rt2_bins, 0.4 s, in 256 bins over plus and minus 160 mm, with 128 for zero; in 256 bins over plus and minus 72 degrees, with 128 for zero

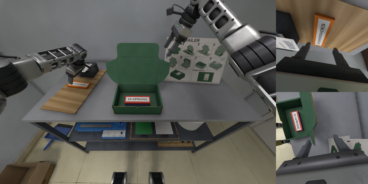R 625 -159 261, 12 37 -92, 99 -2 12, 75. L 604 410 86, 7 53 -84, -99 15 1, 76. Base. Head 0 46. Camera 121 0 454, 70 0 -72, 0 -100 0

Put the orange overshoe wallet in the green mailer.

0 128 128 128 128 128 128 82 131 133 128 129 128 128 79 128 128 128 128 128
